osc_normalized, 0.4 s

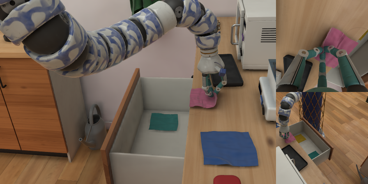R 770 -129 933, 7 -10 -99, -63 76 -12, 3, tips 0 -6 146, 9 7 147, -8 7 147. Camera -9 -840 1557, 47 73 -50, 81 -58 -8

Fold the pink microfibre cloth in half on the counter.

[-0.067, 0.059, -0.059, 0.021, 0.019, -0.003, 0.99, 0.000, 0.000, 0.000, 0.000, 0.000, 0.000, 0.000, 0.000, 0.000]
